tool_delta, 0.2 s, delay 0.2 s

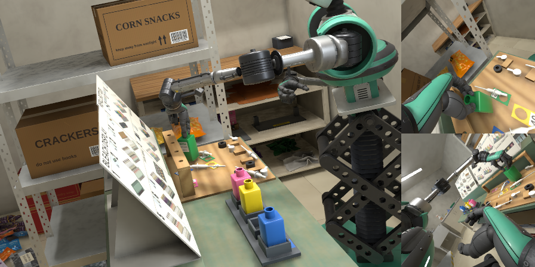R 281 524 1713, 45 1 -89, -89 1 -45, 51, tips 15 14 124, 24 80 126, 6 80 125, -10 40 66, -21 39 60. L -159 584 1634, -1 100 0, -5 -1 -100, 16, tips 15 -29 124, 24 -58 125, 6 -63 125, -10 -40 60, -21 -40 55. Base. Camera 707, -6 34 94, 99 17 0

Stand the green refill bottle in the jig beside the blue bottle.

R500500500500500500499t500500500i500500500m499499500r500500500l500500500 L533507448500500474484t502487496i498507498m500507497r500499496l500499497 B500500500
